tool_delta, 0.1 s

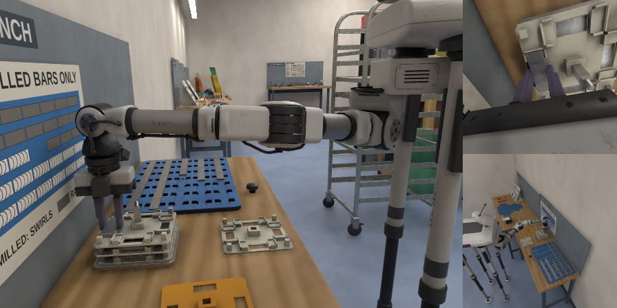R -267 311 660, 1 100 0, 100 -1 7, 24. Base. Camera 377, -1 24 97, 100 3 0

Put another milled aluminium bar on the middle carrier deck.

R500500500500500500515 B500500500
